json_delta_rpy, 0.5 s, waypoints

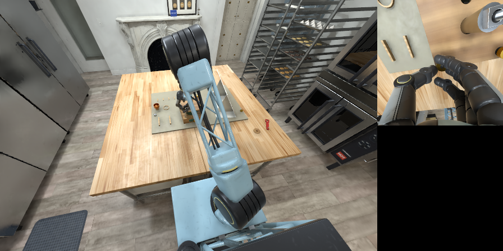R 760 50 1088, 0 0 -100, -26 -97 0, 17, tips 0 -17 174, 30 -5 173, 0 23 179, -30 -4 172. Base. Camera 14 187 1791, 62 -14 -77, -22 -98 0

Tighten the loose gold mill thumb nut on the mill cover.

{"arm": {"position": {"x": 0.4, "y": -4.9, "z": -0.6}, "rotation": {"roll": 0.0, "pitch": 0.0, "yaw": 9.9}, "grip": 0.19, "thumb": {"thumb_x": 0.0, "thumb_y": -8.2, "thumb_z": 0.6}, "index": {"index_x": 0.0, "index_y": 13.3, "index_z": 1.9}, "middle": {"middle_x": 0.0, "middle_y": 7.3, "middle_z": -0.4}, "ring": {"ring_x": 0.0, "ring_y": 13.2, "ring_z": 2.9}}}
